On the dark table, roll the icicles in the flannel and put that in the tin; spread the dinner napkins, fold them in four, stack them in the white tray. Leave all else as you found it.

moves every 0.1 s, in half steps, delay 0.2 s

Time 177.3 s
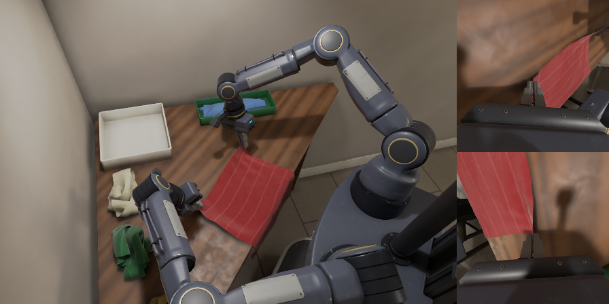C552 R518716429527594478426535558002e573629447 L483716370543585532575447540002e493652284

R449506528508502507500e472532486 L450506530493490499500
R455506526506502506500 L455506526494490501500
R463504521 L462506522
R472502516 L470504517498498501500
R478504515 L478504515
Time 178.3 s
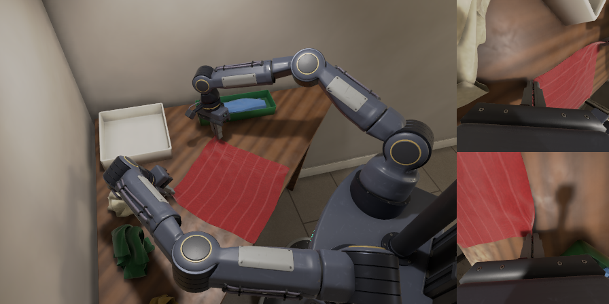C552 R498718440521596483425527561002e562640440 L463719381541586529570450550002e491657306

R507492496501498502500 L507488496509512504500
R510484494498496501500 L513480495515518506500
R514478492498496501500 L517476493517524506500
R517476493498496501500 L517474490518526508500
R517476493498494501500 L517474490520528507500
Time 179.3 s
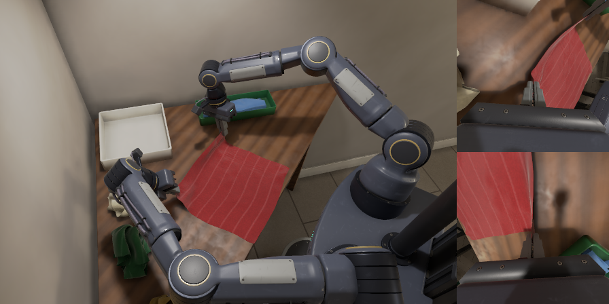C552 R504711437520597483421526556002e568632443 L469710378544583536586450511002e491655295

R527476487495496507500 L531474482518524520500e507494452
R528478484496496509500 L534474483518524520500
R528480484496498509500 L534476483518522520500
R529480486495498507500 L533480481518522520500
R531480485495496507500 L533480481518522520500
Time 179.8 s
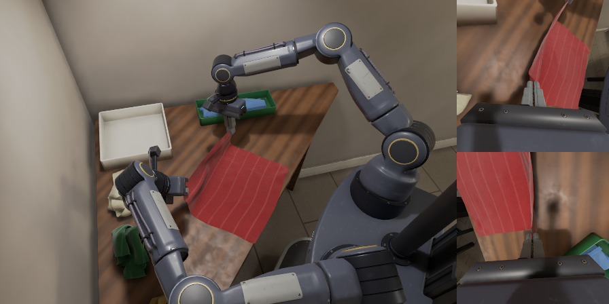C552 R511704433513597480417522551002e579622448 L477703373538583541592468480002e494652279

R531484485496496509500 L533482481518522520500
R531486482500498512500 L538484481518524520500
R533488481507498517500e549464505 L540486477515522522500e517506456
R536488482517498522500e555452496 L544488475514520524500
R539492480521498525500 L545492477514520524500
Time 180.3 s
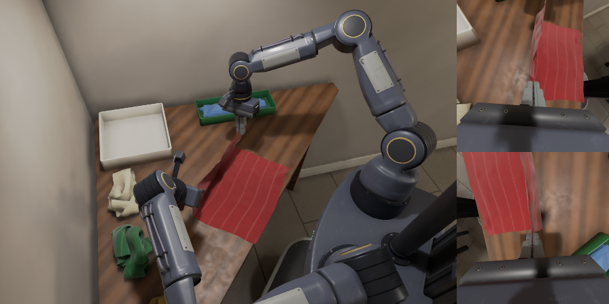C552 R518700429506597478414516549002e588616450 L486699369532582547590489458002e497651268

R541496479521498525500 L546496476512522525500
R539500480521498525500 L545500474512522525500
R538504481517498522500 L544502475512520525500
R537506479514496517500 L542508476509520525500
R537510479510496510500 L541512479509522525500e522512469
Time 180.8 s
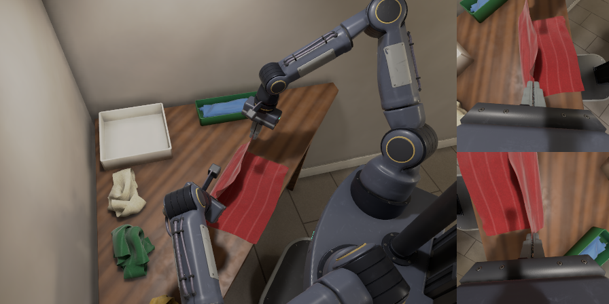C552 R528699424483599496413487547002e603601445 L498697362522582552580516442002e504651255

R533514481507496505500 L539514480507524524500e519518469
R531516482507496501500 L537516479505524525500
R532518484506496499500 L537520479505524525500
R534520483503496498500 L538524478505524525500
R532522484503496498500 L538524481505524525500
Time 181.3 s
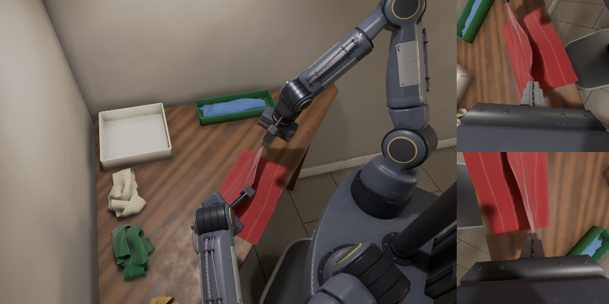C552 R537702419474597505413475542002e606594439 L508700356514582555559538429002e510653246

R529522486504496500500 L536524482505524525500
R524522486504496500500 L530522483506522522500
R524520489 L524522486504520519500e515522482
R521520488502496499500 L521522488502518515500
R520520491 L522520490501518513500
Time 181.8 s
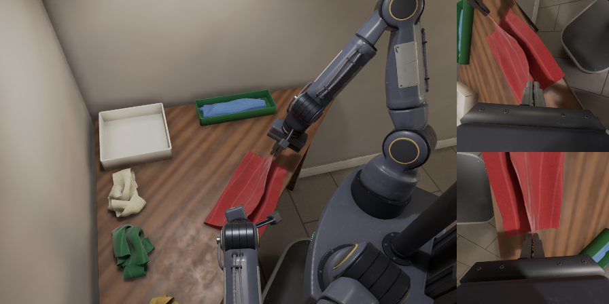C552 R545709414475597508411474538002e603594437 L518708350507582557529553420002e517657239

R518520492502496499500 L522520490501518513500
R517520493503496501500 L519522489502518515500
R516520491501496502500 L519522489502518515500
R517520490500496500500 L520522491501518513500
R515516494 L517518493501514511500
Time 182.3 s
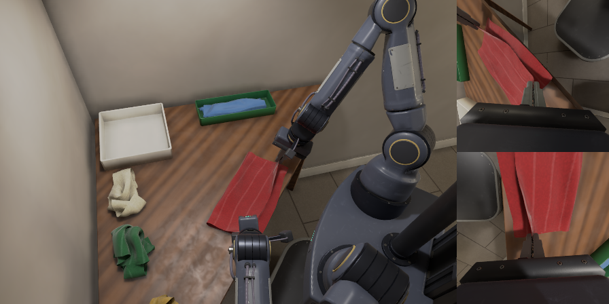C552 R550714412476597509410474535002e600595437 L523714348505582557510556418002e519660237

R510512494502498499500 L512512493500512509500
R507506496 L507506496
R504502500500498500500 L503502498501502502500
hold
hold
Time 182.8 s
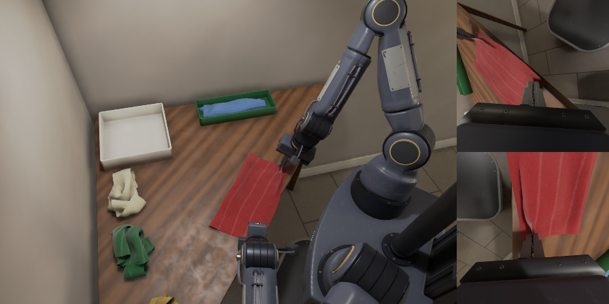C552 R553718410476597509409474532002e597598439 L526718346505582557494557418002e521662235

R503494501 L504488500e501496497
R504488500 L508480498e503490496
R506492499 L512488493e507492496
R508500498 L514502492e509506492
R508508498 L513512495e507514496
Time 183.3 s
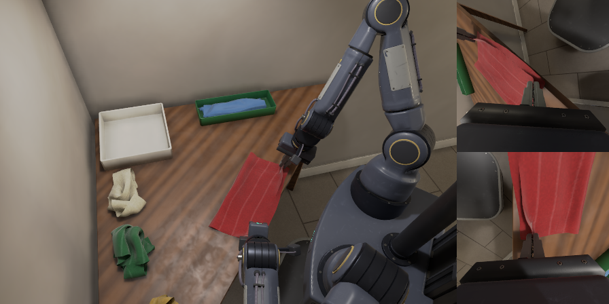C552 R553717410476597508409474532002e598597438 L527716346505582557494558418002e522661234

R506510499 L511514496
R503506501 L507508496
L503502498
hold
hold
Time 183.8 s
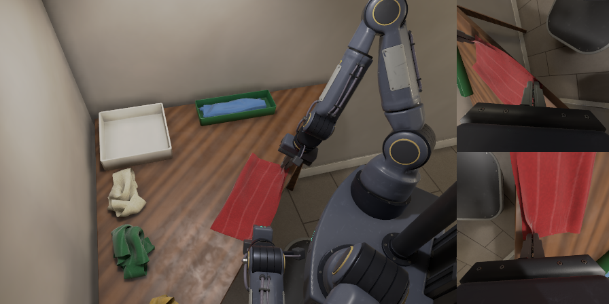C552 R554719410476597508409474532002e597597439 L530718344505582557494558418002e524663233

hold
R503502501500500500520 L502500499500500500522
hold
L501498502
R502500499 L501498502
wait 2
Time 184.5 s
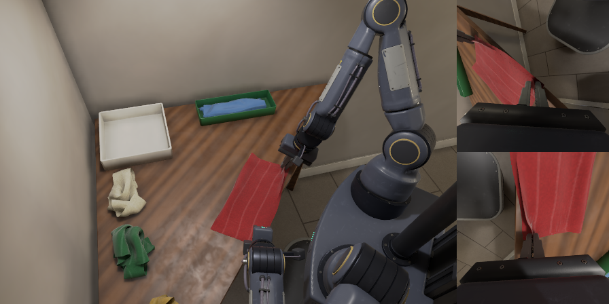C552 R554719410475597508409474532002e597598439 L530718344505582557494558418016e524663233

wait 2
L502498499
R504498500500500496500 L503496496
R508498498498500492500 L501496493
R510498497497500490500 L501494490
R510500494496500489500 L501494490498500501500
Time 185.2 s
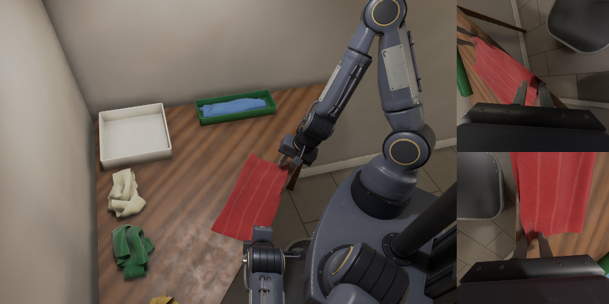C552 R555719410477597508408476532022e597597439 L530718344505582557494557418024e524663232

R514500492496500489500 L500496488494500501500
R519500489495500491500 L501498486488500502500
R521500488495500491500 L500500484485500502500
R521500488497500490500 L500500484485500502500
R518498492497502490500 L500498484485500502500
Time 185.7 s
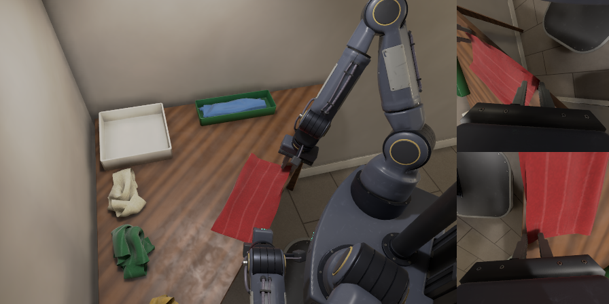C552 R558719408487599504407486533022e597597438 L529717341504585553494553416024e524658232

R518494492496506489500 L499492482485500502500
R514480497497518490500 L496482484488500500500e497470506
R507468501497528495500 L492472486493500499500e507470496
R502462503498532497500 L489466485494500501500e511464496
R500462504498534497500 L487464485496500500500e518466495
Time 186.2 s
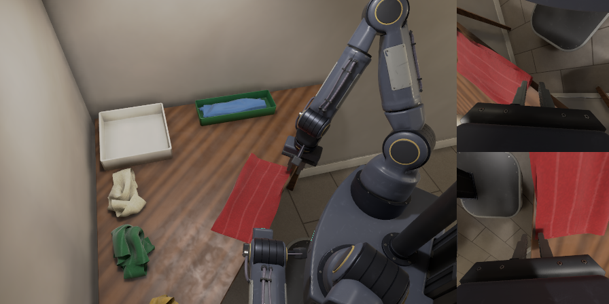C552 R562716406497600501409496542022e600595438 L528715336503591541493541409024e522648234

R496466500498534497500 L485464486495494496500e518468495
R490468499498530497500 L480464486494488494500e515472494
R483474498499526498500 L475468484494480490500
R482478496500524500500 L472468483495472487500
R479480496500524500500 L472468483496470484500
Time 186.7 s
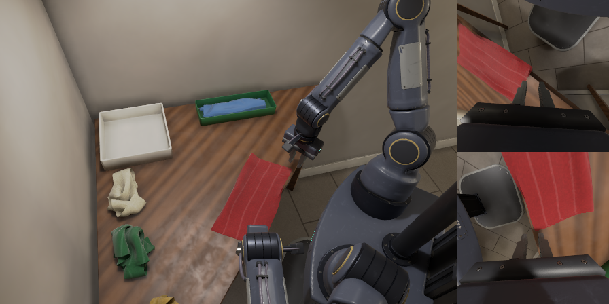C552 R560707406500600500426500567022e606591435 L523705332504593536501536407024e527640233

R477482497500524500500 L471468482496470484500
R475482496500524500500 L468468484496470484500
R476482495500524500500 L470468483496470484500
R478482494501522502500 L471470484494472485500
R479482496501520502500 L472472483494474485500
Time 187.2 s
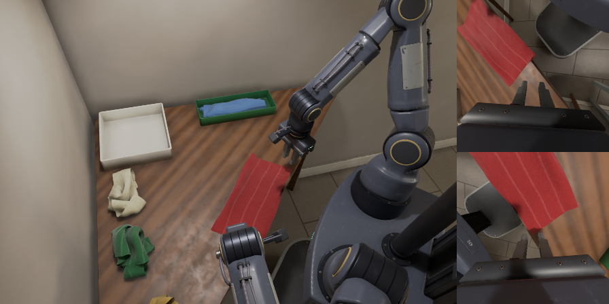C552 R554702405500600500443500582022e604590433 L514697327508594534532530410024e531633232

R484486495498516501500 L480476488496478489500
R491492496498512501500 L489484492499486494500
R497496499 L495492496499494498500
R500498500
hold
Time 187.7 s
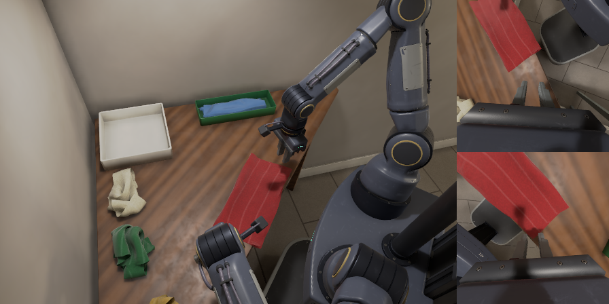C552 R549698404500600500456500590022e603590432 L509691324512594533552522417024e532630233

L503498501500500500500
R502500499500500500540
R497502495500506500540
R489504488500514500540
R481508479500524500540
R478510473500530500534
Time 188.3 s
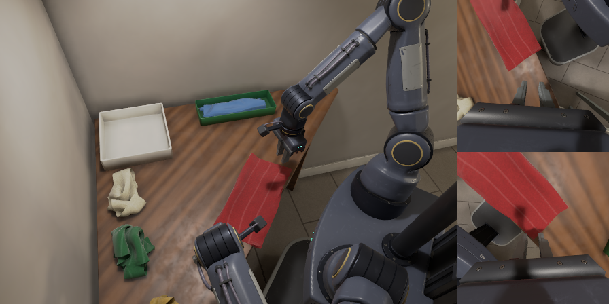C552 R548698403500600500458500591022e602590431 L508691323512594532552522418024e532629233

R473510469500534500500
R472512467500536500500
R472512467500536500500
R473510469500534500500
R472510470501534502500
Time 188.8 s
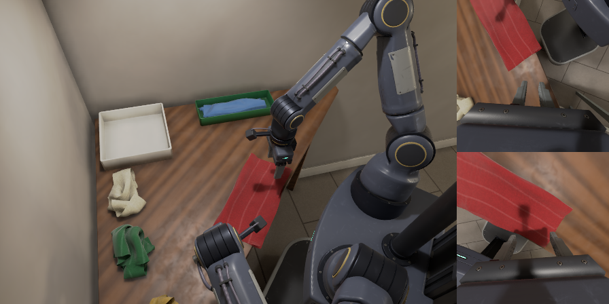C552 R541701396500600500486500599070e592592427 L508691323511594532552522418024e532629233

R472512470501534502500
R473514469498536501500e461514480
R474512471498534501500e465514483
R479514475500532500500
R486516483500526500500
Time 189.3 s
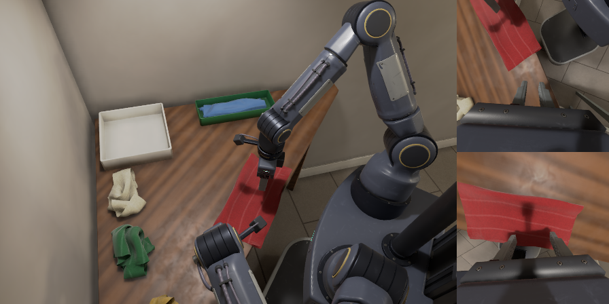C552 R532705386500600500523500597070e579595420 L508691323511594532552522418024e532629233

R490518487501516502500
R493522488
R495526491498502501500
R497528495
R498530497
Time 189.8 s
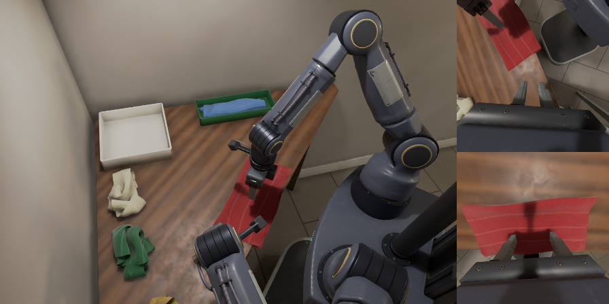C552 R529710382500600501539499592070e574597416 L508691323512594533552522418024e532629233

R501530497
R501528497
R502524499
R500512500
R503502501
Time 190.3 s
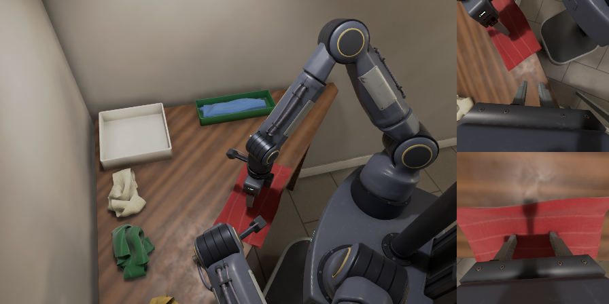C552 R528719380500600500539500592070e567602414 L508691323512594533552522418024e532629233

hold
hold
R501500502
R501502502
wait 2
R503500501500500500497
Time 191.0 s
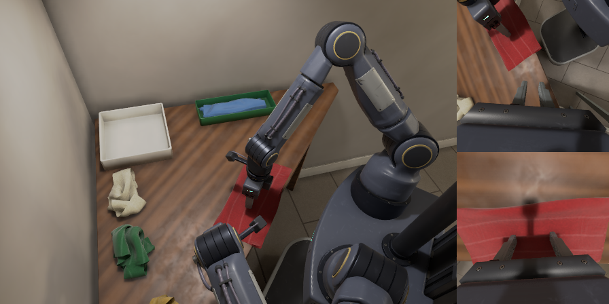C552 R528720381500600500539500592070e567603414 L508691323512594533552522418024e532629233

hold
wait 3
R502500499500500500497
hold
R503500501500500500497
hold
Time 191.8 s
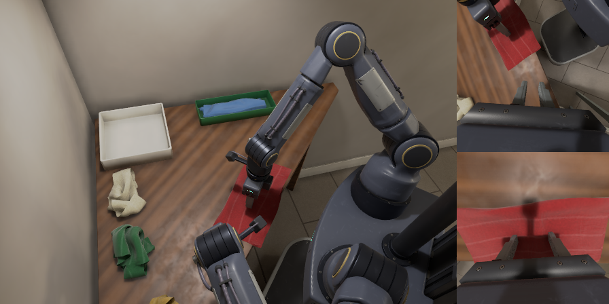C552 R528720380500600500539500592064e567603414 L508691323512594533552522418024e532629233

R503500501500500500497
hold
R503500501500500500497
hold
R501500502500500500497
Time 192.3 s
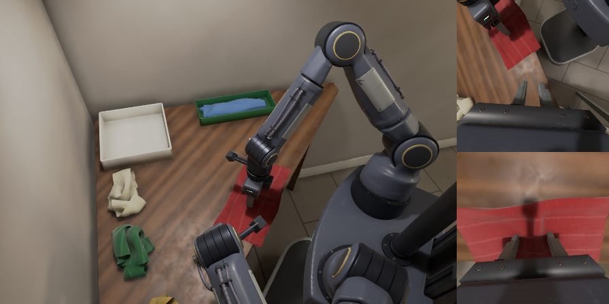C552 R528720380500600500539500592055e567603414 L508691323512594533552522418024e532629233

hold
R503500501501500502497
hold
R502500499500500500497
hold
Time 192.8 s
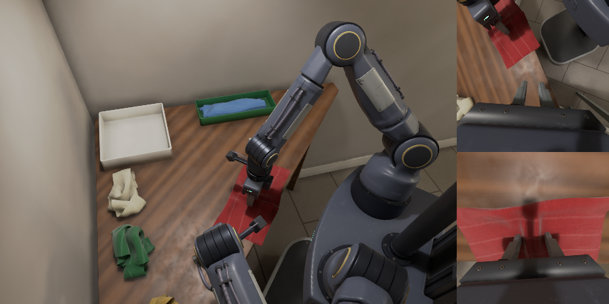C552 R528720381500600500539500592049e567602413 L508691323512594533552522418024e532629233

R503500501500500500497
hold
R503500501500500500497
hold
R501500502500500500497
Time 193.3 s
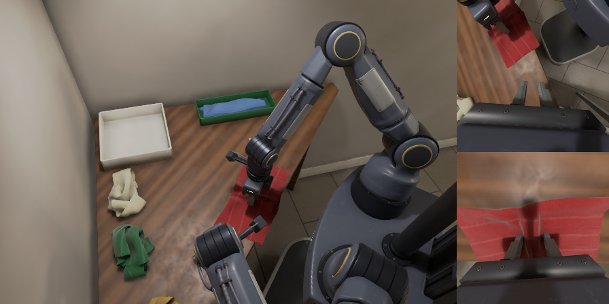C552 R528720380500600500539500592040e567602413 L508691323512594533552522418024e532629233

hold
R503500501500500500497
hold
hold
hold
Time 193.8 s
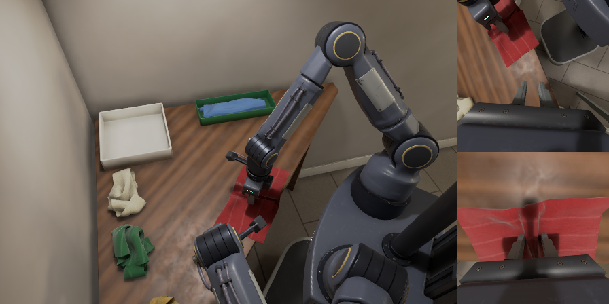C552 R528720381500600500539500592035e567603413 L508691323512594533552522418024e532629233

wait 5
R503500501500500500496
hold
hold
hold
R500500500500500500496
hold
R503500501500500500496
hold
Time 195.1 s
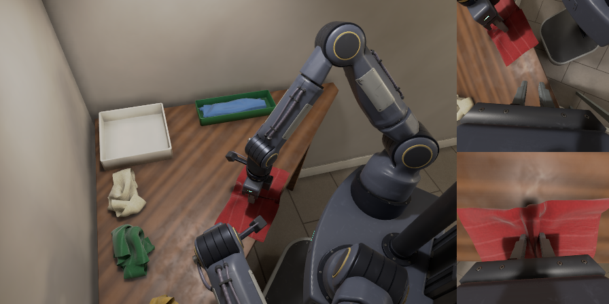C552 R527720380500600500539500592027e567603413 L508691323512594533552522418024e532629233

R503500501501500502496
hold
R503500501500500500496
hold
R501500502500500500496
